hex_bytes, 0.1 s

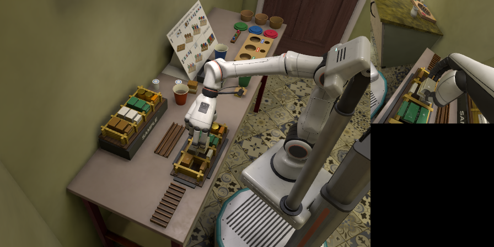R 93 1036 838, 0 100 0, -42 0 -91, 41, tips 21 36 176, 34 99 178, 9 98 178, -14 58 89, -31 56 80. Base. Camera 1188, 1 75 67, 100 -1 0

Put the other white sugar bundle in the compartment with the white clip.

8017F88707FD7FC7E4B72800800800800800800800800800800800800800800800800800800
